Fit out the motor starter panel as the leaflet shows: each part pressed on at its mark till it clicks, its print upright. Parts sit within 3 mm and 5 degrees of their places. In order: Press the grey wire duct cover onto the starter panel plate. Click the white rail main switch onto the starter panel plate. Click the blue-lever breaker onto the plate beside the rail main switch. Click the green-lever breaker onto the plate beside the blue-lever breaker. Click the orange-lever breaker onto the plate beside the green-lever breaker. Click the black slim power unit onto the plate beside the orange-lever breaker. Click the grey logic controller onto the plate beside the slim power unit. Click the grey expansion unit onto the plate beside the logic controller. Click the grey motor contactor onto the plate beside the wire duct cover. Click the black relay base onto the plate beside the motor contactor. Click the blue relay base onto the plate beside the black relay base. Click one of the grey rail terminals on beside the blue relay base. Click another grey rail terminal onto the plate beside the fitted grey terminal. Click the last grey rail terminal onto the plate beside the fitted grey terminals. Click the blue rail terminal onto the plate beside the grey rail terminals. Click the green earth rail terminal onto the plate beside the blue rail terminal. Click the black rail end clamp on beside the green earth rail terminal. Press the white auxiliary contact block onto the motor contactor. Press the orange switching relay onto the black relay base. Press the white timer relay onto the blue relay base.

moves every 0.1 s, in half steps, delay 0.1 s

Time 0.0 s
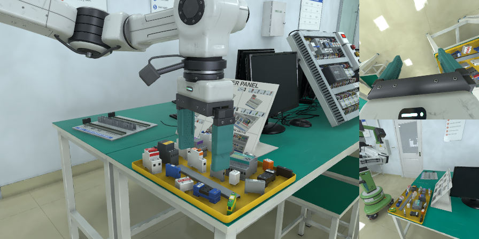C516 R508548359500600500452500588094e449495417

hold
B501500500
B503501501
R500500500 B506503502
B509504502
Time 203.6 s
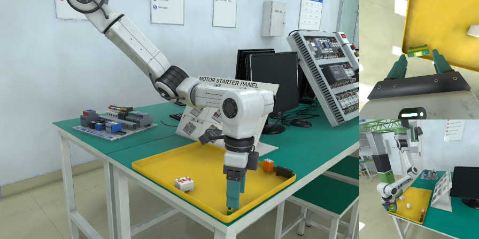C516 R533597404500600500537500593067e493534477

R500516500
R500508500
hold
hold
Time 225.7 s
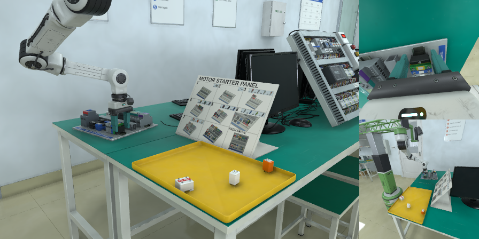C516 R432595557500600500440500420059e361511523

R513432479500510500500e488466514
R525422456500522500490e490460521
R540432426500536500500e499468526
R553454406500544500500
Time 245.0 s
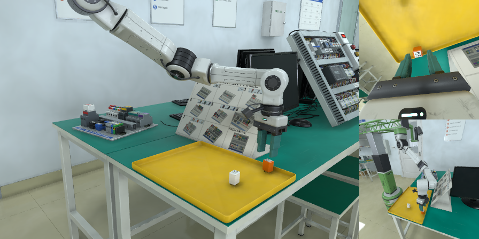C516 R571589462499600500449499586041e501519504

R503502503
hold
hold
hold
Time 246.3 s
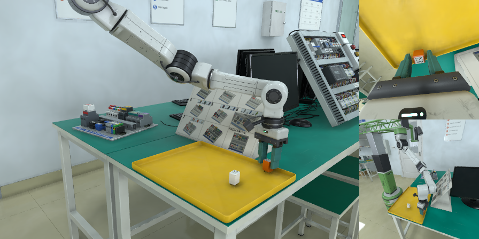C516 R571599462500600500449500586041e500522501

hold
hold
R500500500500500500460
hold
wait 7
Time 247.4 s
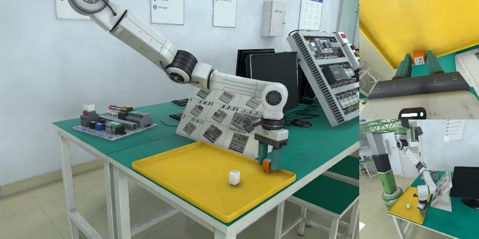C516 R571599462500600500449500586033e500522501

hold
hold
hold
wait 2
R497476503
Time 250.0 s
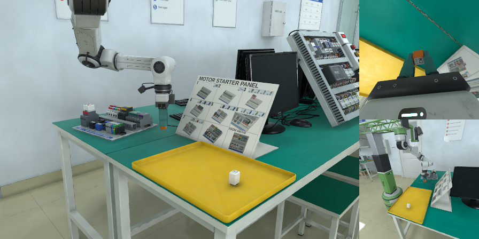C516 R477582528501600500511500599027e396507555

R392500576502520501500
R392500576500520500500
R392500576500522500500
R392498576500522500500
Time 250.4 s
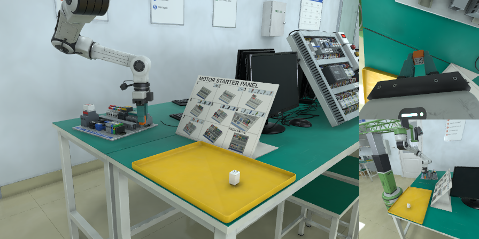C516 R454582544500600500526500597027e374491549

R392498576500522500500
R391500577500520500500
R393500577500520500500
R392500576500522500500
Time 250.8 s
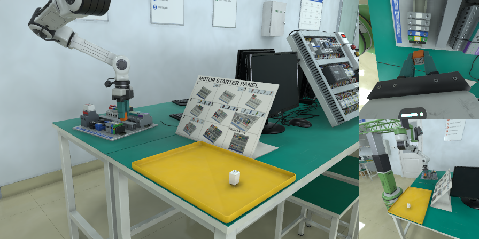C516 R428582562500600500542500591027e361479541

R393502574502522501500
R400506569502520501500
R411508563502518501500
R426512552500516500500e489502485
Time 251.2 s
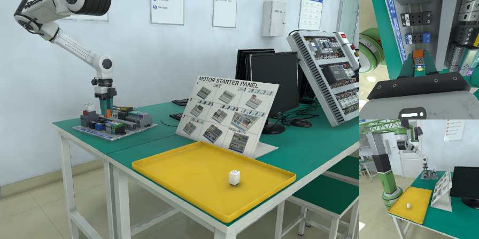C516 R409583575500600500554500584027e355476534

R441514541501512498500
R464516527501508498500
R481516513
R493510505
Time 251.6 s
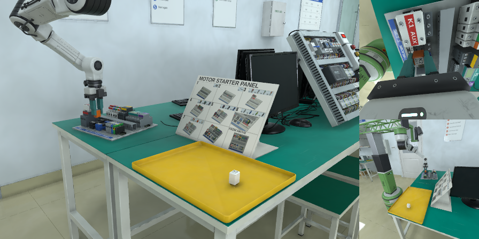C516 R398586583501600500560500580027e354478532

hold
R500500500
hold
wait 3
R501504498499502502500
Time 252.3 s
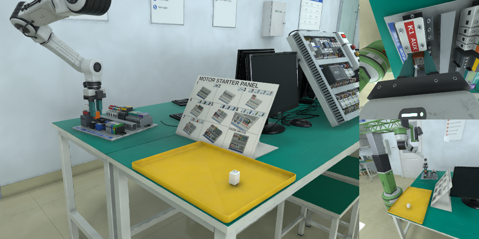C516 R397587583500600500560500580027e355479532

R503510500
R503516500
R500518500502500501500
R499514502
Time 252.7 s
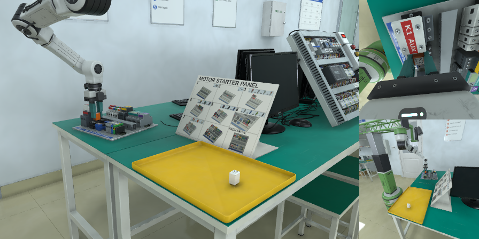C516 R398590583499600500561500580027e356481533

R497508503
R499508502
R501512498
R501516498
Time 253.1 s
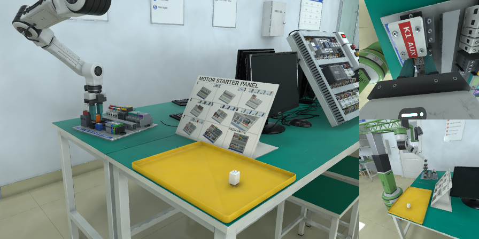C516 R397592583499600500560500580027e356482533

R501522498
hold
hold
R500512500
R500504500
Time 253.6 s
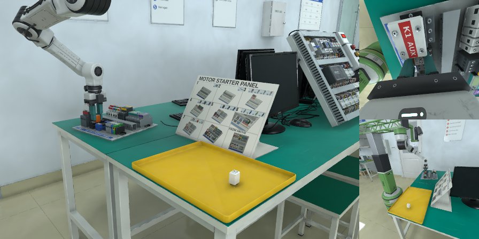C516 R398592583500600500560500580027e356482533

R500498500
R500494500
hold
hold
R500496500500500500510
R500498500
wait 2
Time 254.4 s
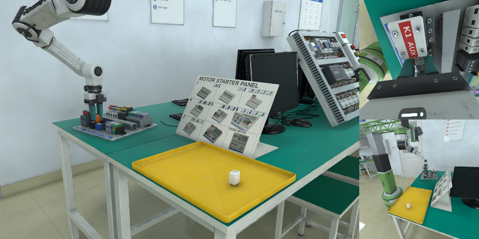C516 R398592583500600500560500580034e356482533

hold
hold
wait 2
R501478498e497478503
R504450495
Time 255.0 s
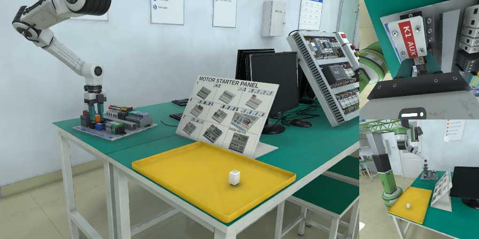C516 R398590583500600500560500580037e356481533

R515420486
R529406470500500500504
R552414447e493430496
R573436425e503444505
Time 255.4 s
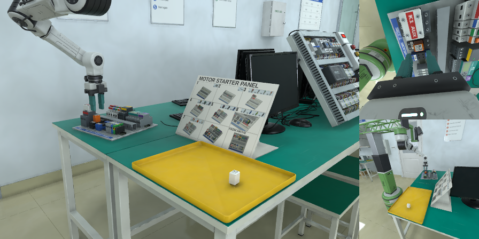C516 R402574579500600501560500580037e353467532

R586464413498502499500e512470516
R590484409
R591500407
R593506406500502500500
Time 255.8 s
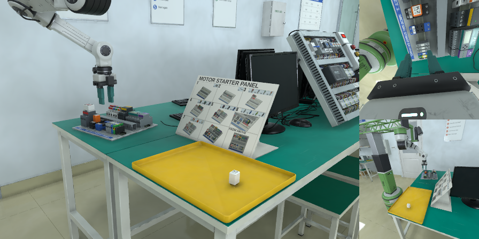C516 R422568558500600501561500579041e356464536

R591512407
R591514407497502500500
R591514407497502500500
R591514407
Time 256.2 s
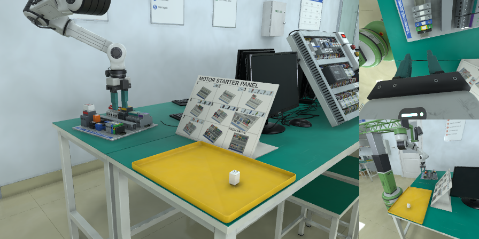C516 R442571539500600500563500578041e368477548

R591512407500502500500
R591512407
R591512407
R591514407
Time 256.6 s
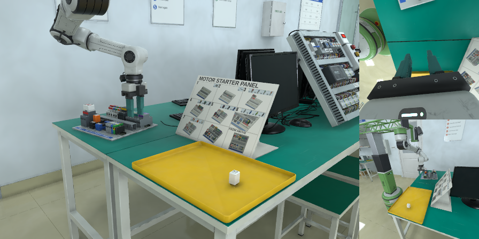C516 R459573522500600500563500577041e390496557

R591514407500502500500
R591512407
R590512406500502500500
R590514406
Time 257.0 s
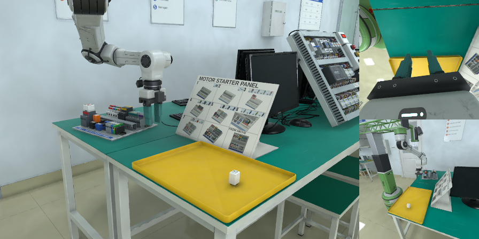C516 R479576502500600500564500577041e421516557

R591514407e629576445
R591512407500502500500
R591512407
R591514407500502497500
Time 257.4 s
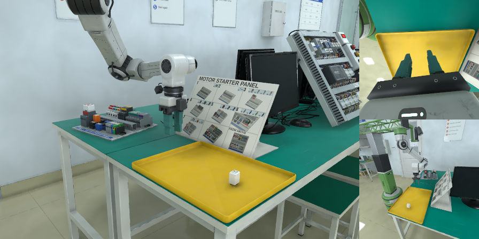C516 R498579483499600500565501576041e449530544

R591514407500502497500
R590512409
R593514408500502497500
R593516411
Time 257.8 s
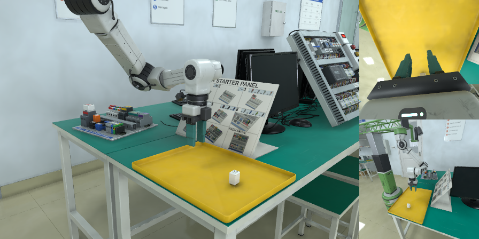C516 R517582463499600500566501576041e471534526

R585516417e584488427
R576516428500502497500e573482437
R565518440e557482444
R552520452e541488453
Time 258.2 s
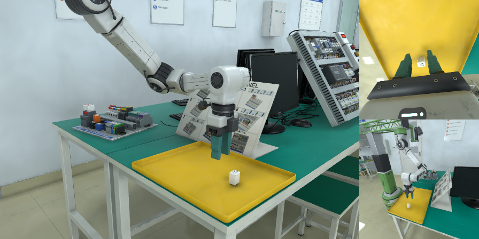C516 R533586446499600501566500575041e487532511

R536520470
R522516487
R511508499
R504502501
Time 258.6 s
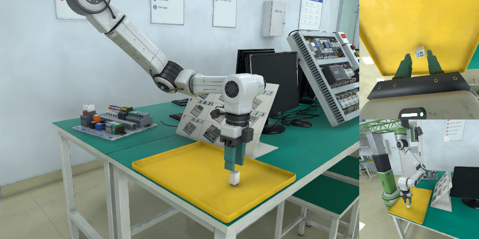C516 R539590440499600501567500575041e490531506

hold
hold
hold
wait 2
R500512500500502500500
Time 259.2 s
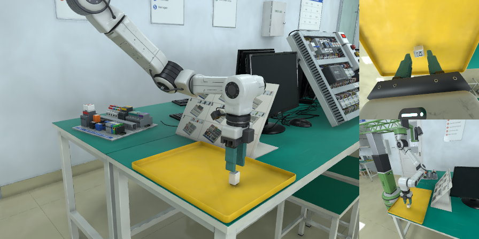C516 R540590441500600500567500575041e490531507

R500526500
R499534502
R500534500498500499500
R500528500
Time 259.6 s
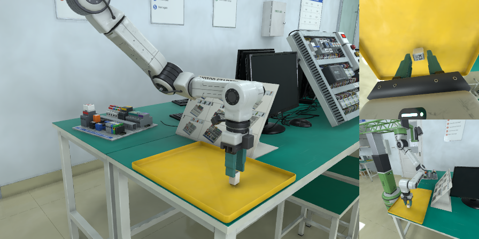C516 R540596441500600500567500574041e488533506

R498518499
R500508500
hold
R500500500
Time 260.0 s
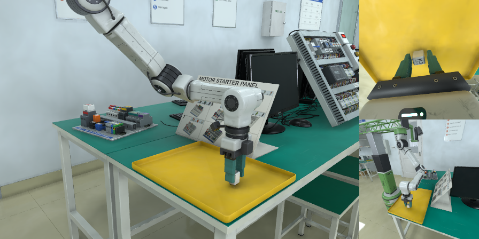C516 R540599441500600500567500574041e487534505

R500500500500500500460
hold
R500500500
hold
hold
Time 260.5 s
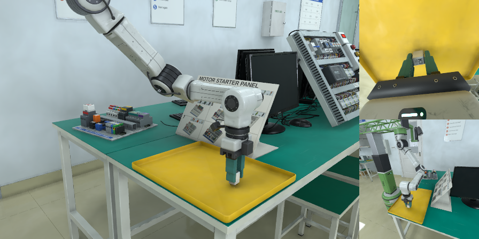C516 R540599441500600500567500574028e487534505

hold
hold
hold
R488486511
R474474527
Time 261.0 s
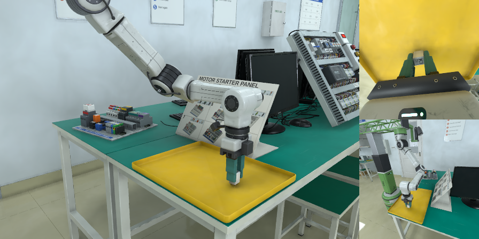C516 R539598441500600500567500574027e487534506

R450470555e456508560
R429474576500498500500e432512576
R414478590e412512586
R407484592500498503500e405506585
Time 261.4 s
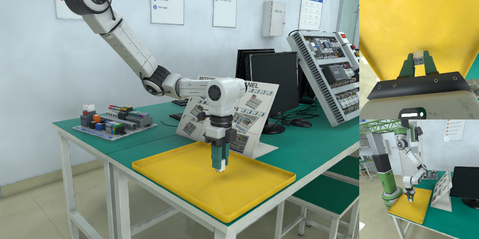C516 R525593456502600499566499575027e473536521

R407486594e404496583
R406488596e399484582
R406488596502498501500e397472582
R406490596
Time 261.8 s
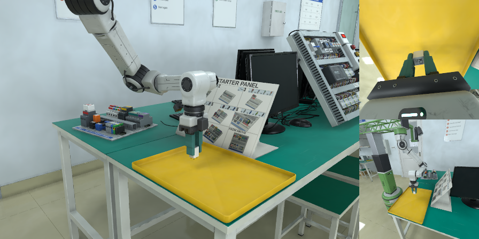C516 R506590475502600500566499575027e451534539

R406490596500498503500
R406488596500498503500
R408488597500498503500
R406490596
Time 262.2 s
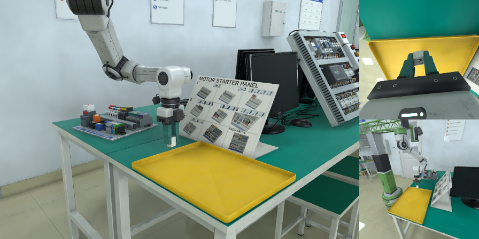C516 R486588495501600500565500576027e426522553

R406490596502498501500
R406488596
R408488597499498502500
R407488594499498502500
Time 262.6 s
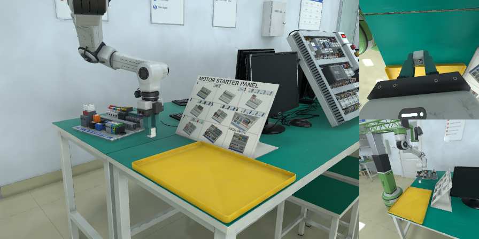C516 R464585518500600500563500577027e400502559

R407488594
R407488594500498500500
R409488596e408410468
R409490596500498500500
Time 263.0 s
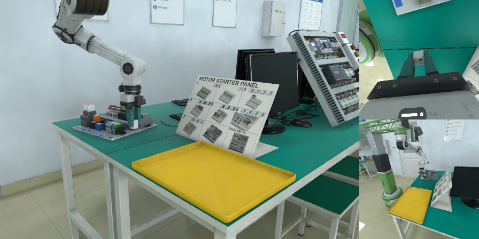C516 R447583535500600499563500578027e378482555

R410488594e421440450
R407488594502498501500e425458443
R407490594
R409490596501498498500e448474450
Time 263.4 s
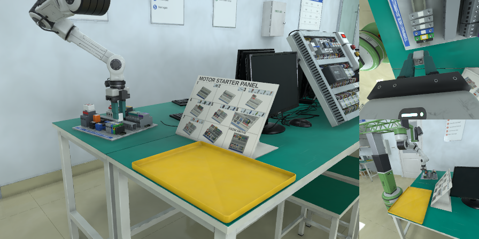C516 R427581555500600500562500579027e364471544

R412492593501498498500e454496449
R415498585500498500500e464508459
R434516567e483518477
R454534547e495524493
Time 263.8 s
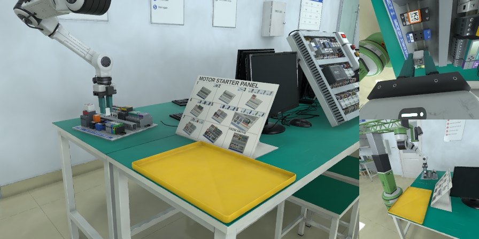C516 R410581573500600499561500580027e356471536

R476536524e501530498
R492528509e498532493
hold
R501506498
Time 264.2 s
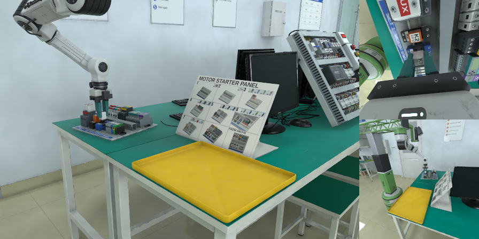C516 R407587576500600500561500579027e356477535

hold
hold
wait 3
R501504498
R501510498
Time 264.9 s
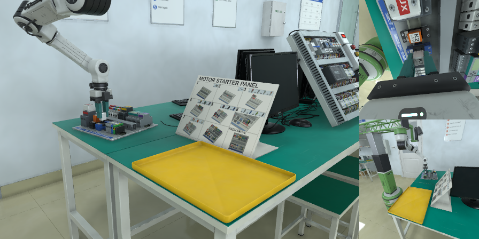C516 R407588576500600500561500579027e357478535

R501516498
R500518500
R496514502
R495508503
